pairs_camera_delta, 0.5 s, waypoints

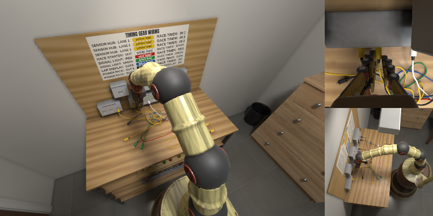R -166 -15 957, -6 55 83, 92 -29 26, 12. Base. Head -22 48. Camera 776, 0 -67 -74

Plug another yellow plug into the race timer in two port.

position x=-4 y=-9 z=+5 rotation rx=+1.5 ry=-0.4 rz=+0.2 grip=-12 | base forward=+0 left=+0 turn_left=+0.0 | head pan=+0.2 tilt=+0.0
